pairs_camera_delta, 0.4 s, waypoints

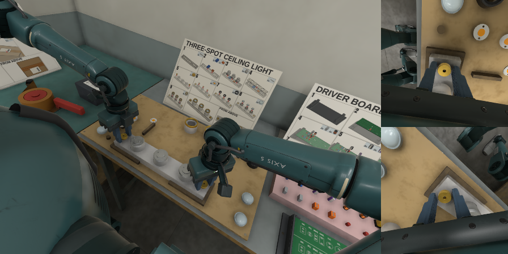R 40 165 511, -13 70 70, -91 19 -36, 31. L -229 29 600, -13 71 69, 57 -52 64, 31. Base. Camera 512, 13 -71 -70

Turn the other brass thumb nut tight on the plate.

R: position x=+0 y=+0 z=+0 rotation rx=+6.2 ry=-33.6 rz=-33.1 | L: position x=+0 y=+0 z=+0 rotation rx=+6.6 ry=-36.0 rz=-35.4 | base forward=-1 left=+0 turn_left=+0.0
